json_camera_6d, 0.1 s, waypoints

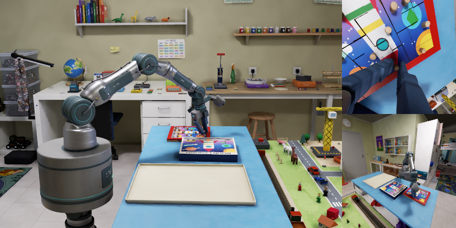R 199 96 2295, 23 88 41, 74 -43 52, 15. Base. Camera 1475, -1 -97 -24
{"arm": {"position": [0.199, 0.096, 2.295], "rotation": [-0.633, -0.184, 0.752, 0.740, -0.429, 0.518], "gripper": 0.015}, "base": [0.000, 0.000, 0.000]}

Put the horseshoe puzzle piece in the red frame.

{"arm": {"position": [0.199, 0.097, 2.295], "rotation": [-0.639, -0.183, 0.747, 0.735, -0.431, 0.524], "gripper": 0.015}, "base": [0.000, -0.001, 0.000]}
